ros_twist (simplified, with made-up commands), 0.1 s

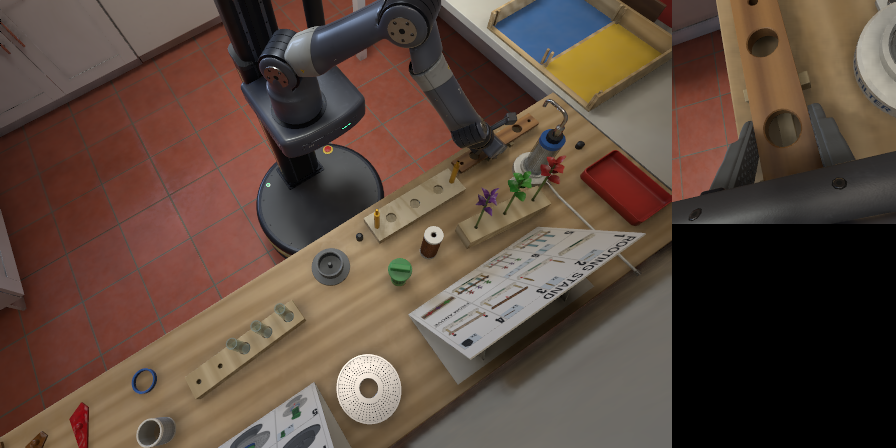R 449 423 820, 0 64 -77, 100 0 0, 44. Base. Camera 820 -246 1815, -39 14 -91, 53 84 -10

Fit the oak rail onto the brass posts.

twist: {linear: {x: 0.007, y: 0.000, z: 0.010}, angular: {x: 0.00, y: 0.00, z: 0.00}}
gripper: {position: 0.034}
cmd_vel: {linear: {x: 0.000, y: 0.000}, angular: {z: 0.00}}
